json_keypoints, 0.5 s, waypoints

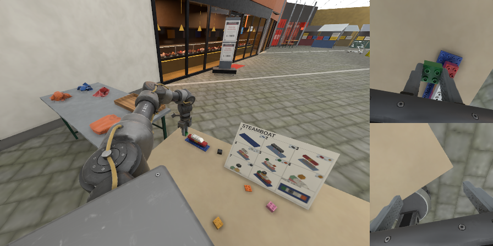R 487 -398 163, 0 0 -100, 0 -100 0, 110. L 480 648 104, 0 -1 -100, 91 41 0, 31. Base. Head 56 36. Camera 98 73 694, 45 67 -59, 83 -55 0
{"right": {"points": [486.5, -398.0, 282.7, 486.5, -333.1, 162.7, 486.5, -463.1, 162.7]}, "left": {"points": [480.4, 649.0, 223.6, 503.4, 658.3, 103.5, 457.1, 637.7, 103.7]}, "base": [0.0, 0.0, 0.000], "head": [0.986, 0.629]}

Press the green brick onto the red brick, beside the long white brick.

{"right": {"points": [486.6, -398.3, 282.6, 486.5, -333.3, 162.7, 486.5, -463.3, 162.6]}, "left": {"points": [532.9, 652.4, 217.9, 552.8, 658.8, 98.0, 513.2, 645.8, 97.9]}, "base": [0.1, 0.0, 0.000]}
